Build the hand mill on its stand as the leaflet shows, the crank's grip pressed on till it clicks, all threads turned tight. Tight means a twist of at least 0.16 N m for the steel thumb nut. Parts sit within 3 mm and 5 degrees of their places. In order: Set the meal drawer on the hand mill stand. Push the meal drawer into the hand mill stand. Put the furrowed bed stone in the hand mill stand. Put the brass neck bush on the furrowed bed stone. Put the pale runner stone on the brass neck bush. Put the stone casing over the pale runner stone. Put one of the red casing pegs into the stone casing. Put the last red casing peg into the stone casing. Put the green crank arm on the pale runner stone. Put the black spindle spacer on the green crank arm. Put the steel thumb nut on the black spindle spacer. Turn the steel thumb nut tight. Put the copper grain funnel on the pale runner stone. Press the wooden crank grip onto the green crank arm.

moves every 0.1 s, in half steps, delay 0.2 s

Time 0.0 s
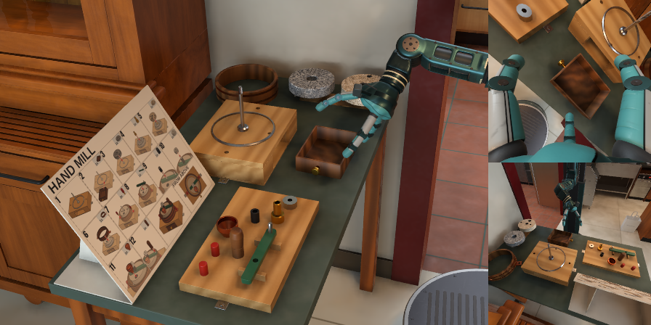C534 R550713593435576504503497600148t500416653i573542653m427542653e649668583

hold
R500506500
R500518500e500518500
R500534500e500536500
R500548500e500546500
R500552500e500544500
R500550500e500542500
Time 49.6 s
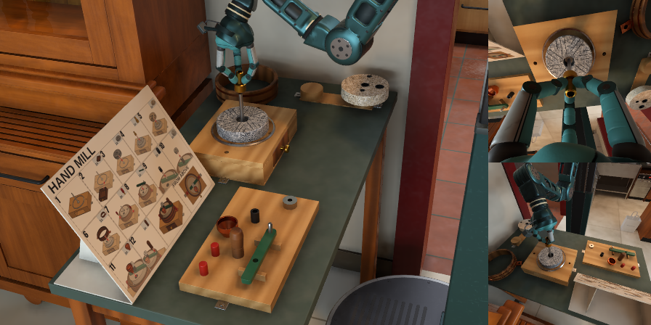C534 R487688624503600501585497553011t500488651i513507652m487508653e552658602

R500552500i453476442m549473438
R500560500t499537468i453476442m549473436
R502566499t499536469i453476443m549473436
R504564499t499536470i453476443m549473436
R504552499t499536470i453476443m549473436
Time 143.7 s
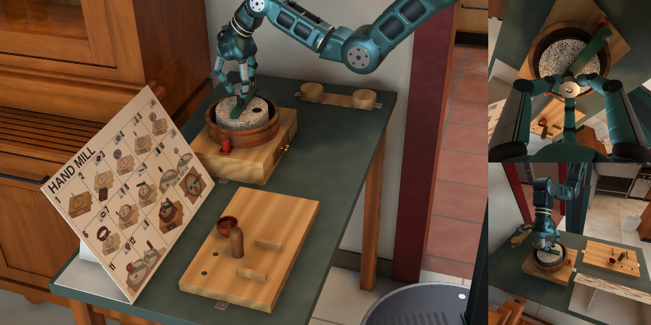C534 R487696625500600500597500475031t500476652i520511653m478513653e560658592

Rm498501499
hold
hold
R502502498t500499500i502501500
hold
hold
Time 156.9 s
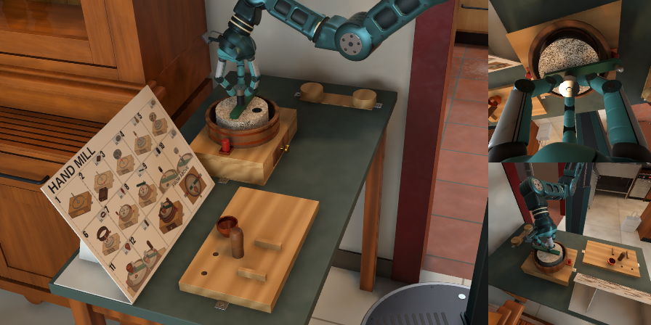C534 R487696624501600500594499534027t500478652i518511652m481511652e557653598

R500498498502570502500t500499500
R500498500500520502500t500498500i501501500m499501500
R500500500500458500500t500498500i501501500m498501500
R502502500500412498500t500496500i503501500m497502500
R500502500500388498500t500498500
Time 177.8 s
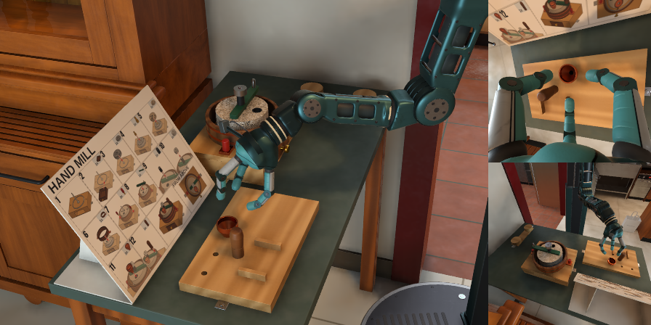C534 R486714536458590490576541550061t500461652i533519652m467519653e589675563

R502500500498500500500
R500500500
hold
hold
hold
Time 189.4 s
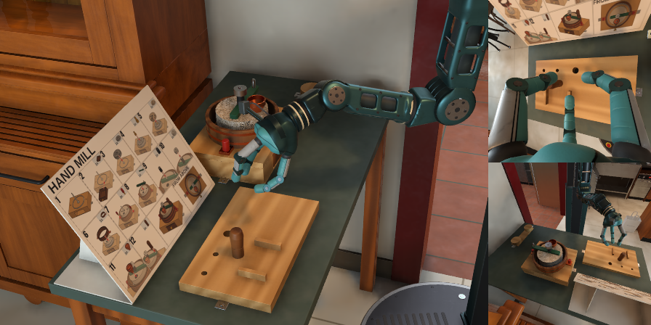C534 R492704532446583485565552555046t500469652i527516652m473516653e597677564

R495512448501496476500
R498506470
hold
hold
R500500502
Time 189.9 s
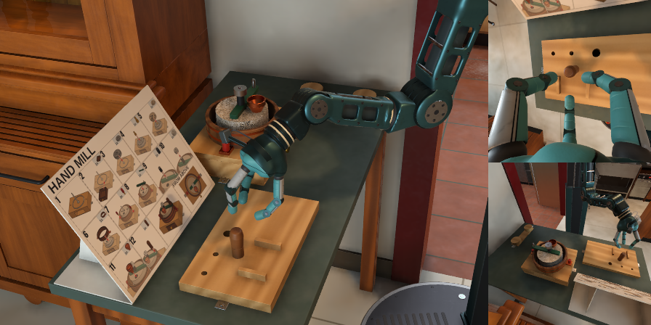C534 R492707518462591485572539558046t500469652i527516652m473516653e587674559

hold
hold
hold
hold
R496504498502500492500
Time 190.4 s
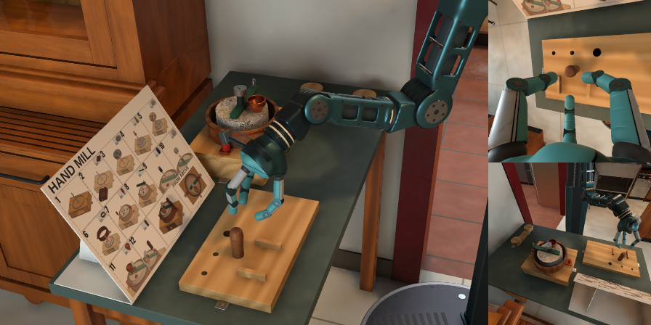C534 R492707518462591484572539558046t500469652i527516652m473516653e587674559

R490508495507500482500
R482514493510500475500
R479522491514500469500
R477524491514500465500
R479524491514498465500
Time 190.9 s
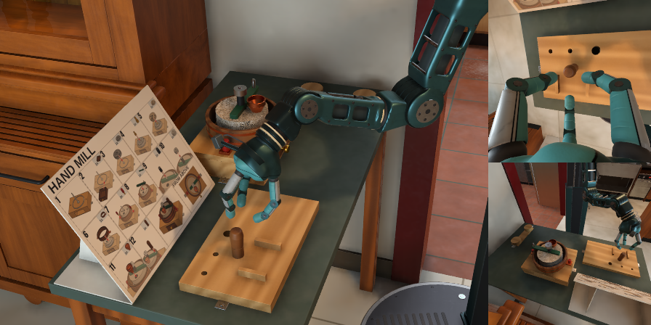C534 R490709517472595488575529559046t500469652i527516652m473516653e580672556

R482534493512500471500
R488544495509500481500
R496544498505500490500
R500534500
R500518500
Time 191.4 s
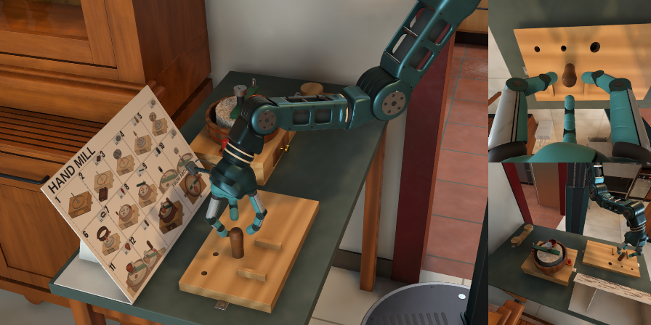C534 R486718515499600499579501561046t500469652i527516652m473516653e562662549

R500506500
hold
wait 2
Rt500505500i496498500m505497499
R500500500
Rm505497500
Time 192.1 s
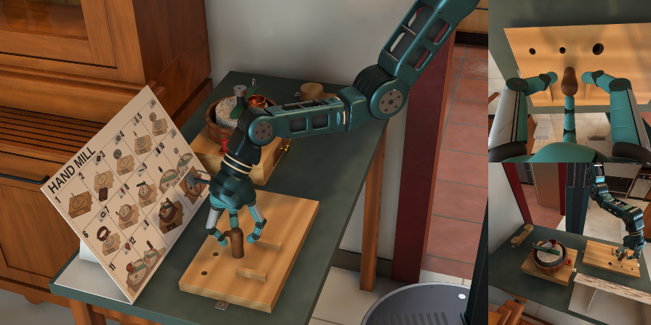C534 R486722515500600500579500561046t500469652i527516652m473516653e562662549

Rt500505500i496498500m504498500
Ri496498500m504498500
Rt500505500m504498500
Rt500505500i496498500m504498500
Rt500505500i496498500m504498500
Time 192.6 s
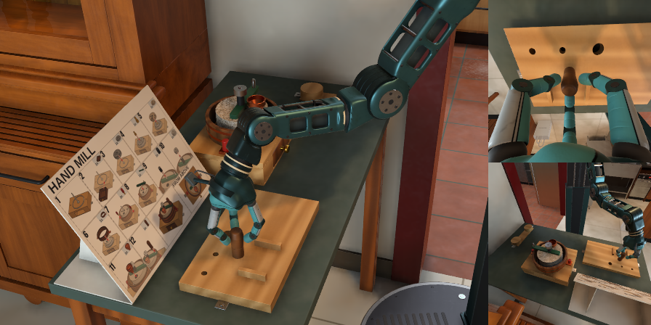C534 R486723515500600500579500561032t500476652i522513652m479512652e562662549

Rt500499500i496498500m502499500
Rt500517491i479488487m522487486
Rt500534478i461477466m540477465
R500498500t500544464i452472444m548472443
R500482504i453473446m547473445
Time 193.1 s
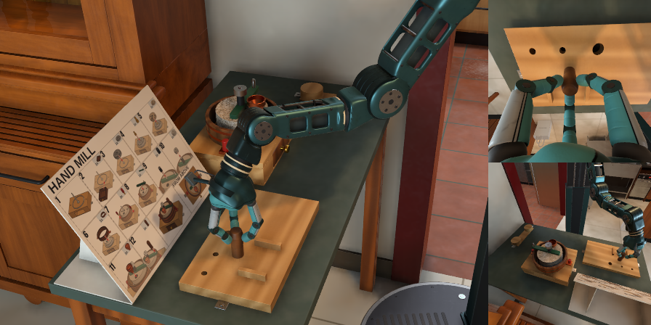C534 R486723515500600500579500561023t500481651i518510651m483510651e562662549

R501462514500500502500t500542466i453473447m547473446
R504452538497500516500t500541467m546473447
R510452567494500530500
R514458591493500542500
R516460605495500550500
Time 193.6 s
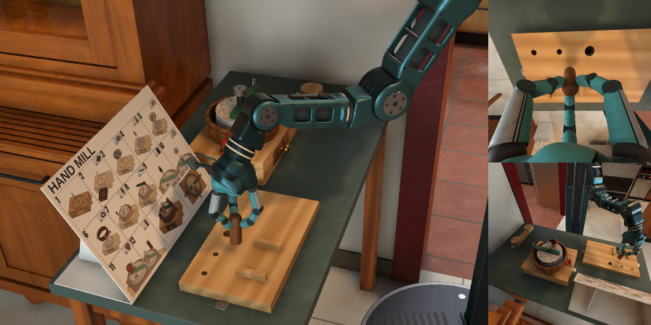C534 R486715520493600499579506561021t500482651i517510651m484509651e565664551

R517464611497500552500
R515464609501500550500
R511466611503500546500
R509466609506502540500
R509464609510504533500
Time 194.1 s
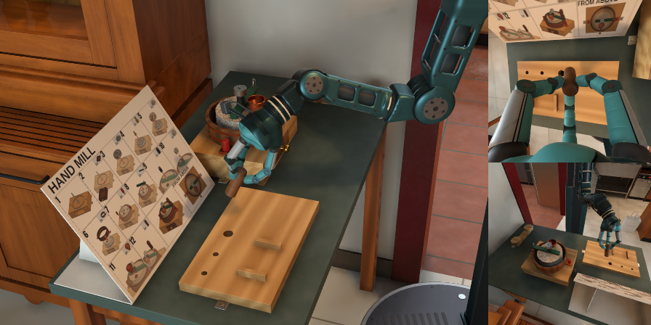C534 R489704547452588496568541561021t500482651i517510651m484509651e591676565

R509460609514504525500
R507456607517504517500
R508456605517506509500
R506454605518506503500
R506454605516506499500
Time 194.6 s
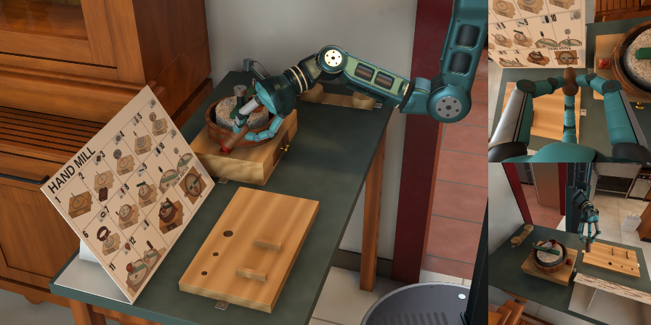C534 R491694576432574505559549564021t500482651i517510651m484509651e602677568

R504452604516506493500
R506454605515508489500
R504456604511506483500
R503462608505504476500
R503470606500504470500
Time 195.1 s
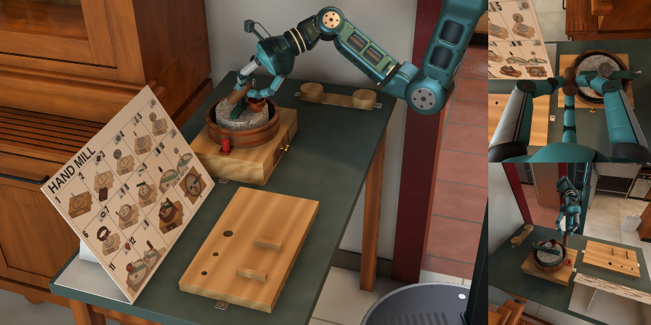C534 R492682604436575519564538567021t500482651i517510651m484509651e593676574

R504480602496504464500
R502492598491502457500
R502504592487500453500
R501516580481500453500
R500522570479500453500
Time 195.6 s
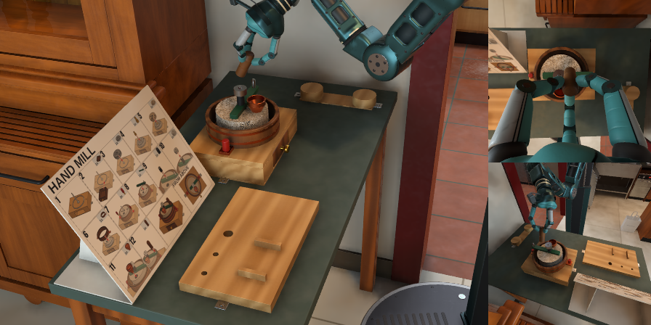C534 R494677631463591517574518565021t500482651i517510651m484509651e573665594

R501524556481500457500
R502522540482500463500
R501516520489500479500
hold
hold
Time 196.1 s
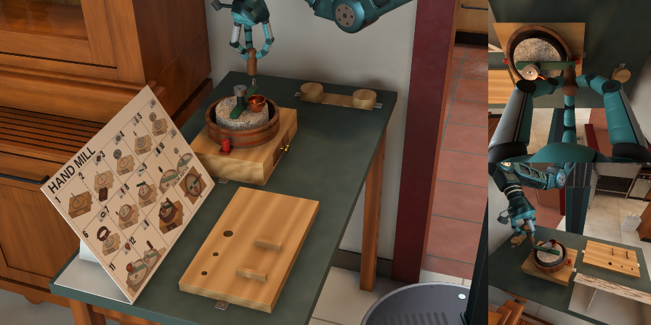C534 R495682646500600500577500563021t500482651i517510651m484509651e557643612

R500500498
hold
R500502500
Rt500540468i453473446
hold
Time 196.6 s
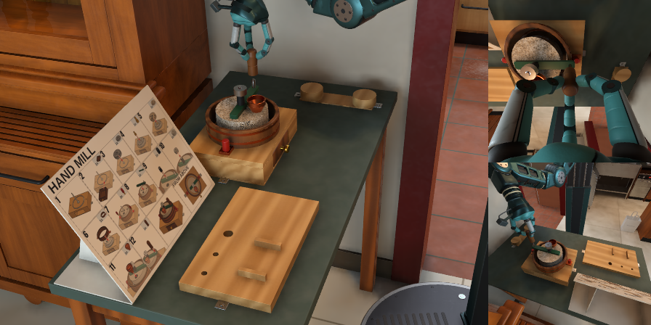C534 R495683646500600500577500564021t500482651i517510651m484509651e556641614

R500500500
R500510498
R500518498502500498500
R502522498
R500518500
R500516500
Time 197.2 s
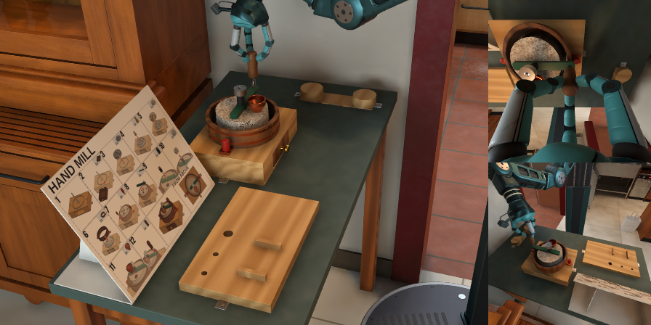C534 R495685646501600500577499563021t500482651i517510651m484509651e556641613

R500514500
hold
R500502500
hold
hold
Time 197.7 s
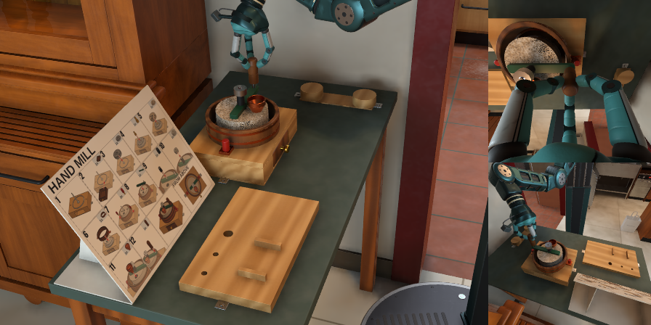C534 R495689646501600501577499564021t500482651i517510651m484509651e557642613

R500508500
R500518500
R500524500
R500524500
R500524500
R502528498
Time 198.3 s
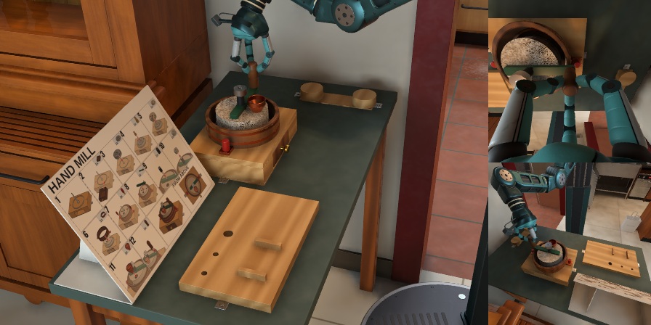C534 R495692646501600501577499564021t500482650i517510651m484509651e557643612

R502534498
R500540498t500541467i453473448
R500542500
hold
hold
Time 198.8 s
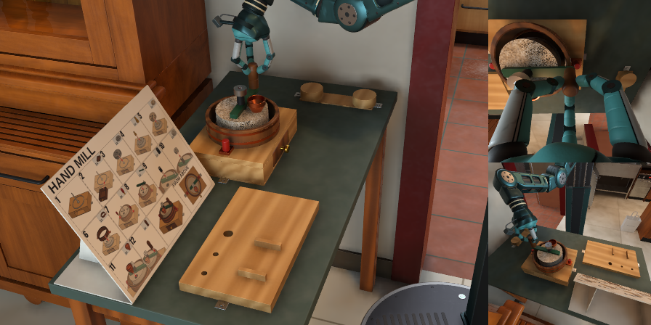C534 R495693646499600502577500564021t500482650i517510650m484509650e557643612

R500528498
R500516498
R500504500
R500494498
R500492498
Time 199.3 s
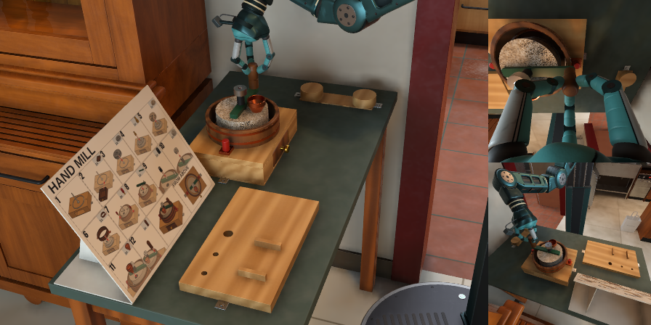C534 R495693646500600501577499564021t500482650i517510651m484509650e557643612

R502492498
R502492500
hold
hold
hold
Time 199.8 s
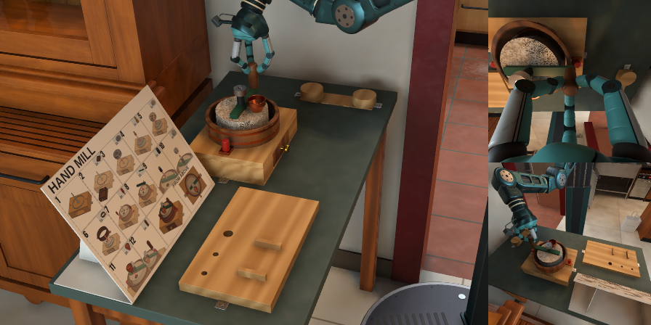C534 R495692646501600501577499564021t500482650i517510651m484509650e557643612

Rt500523487i470483479m529483479
Rt500500499i499500500m501500500
Rt500499500i501500500m499500500
Rt500499500
hold
hold
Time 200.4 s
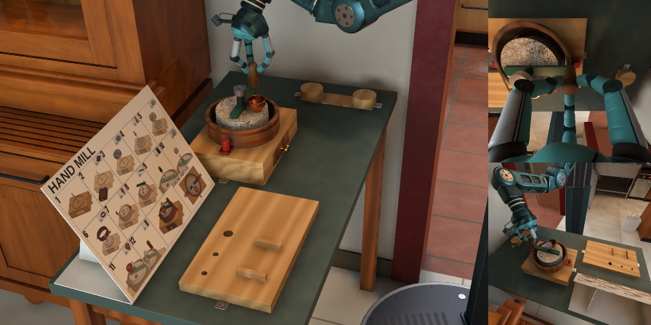C534 R495692646501600501577499564024t500480650i519511652m483510651e557643612

hold
Rt500501499
R500502498
hold
R500502498i498499499
Rm501499499
hold
Rt500502500
Rm502499500
hold
Ri497498499
Rt500501499
R500492498t500495500i503502500m495503500
R500474498t500490501i505503501m492505501
R504460496504500506500
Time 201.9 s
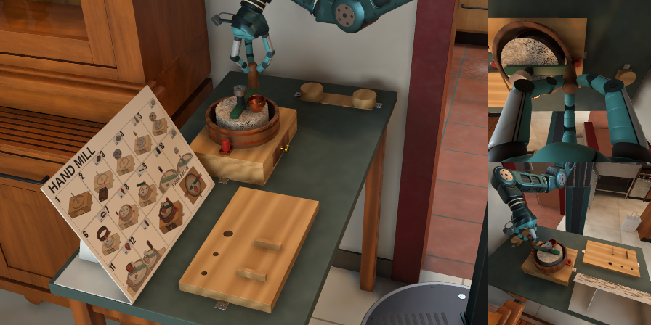C534 R495692646501600501577499564024t500480650i519511651m483510651e557643612

R517458489511500515500t500488502i509505501m490506501
R533464478516500525500t500486502i513507501m488507501
R544466471520500531500t500483501i516509500m485509500
R550468465524500536500t500481500i517510500m483510500
R557470459528500540500t500487500i513507500
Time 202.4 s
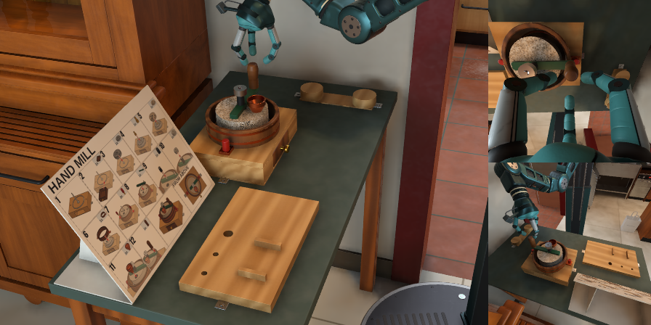C534 R499682643488599509577503564056t500463652i531518653m469518652e566655606

R563472456531500546500m492505500
R567474452533500548500
R557478459528500540500
R529486480515500521500
R506496496
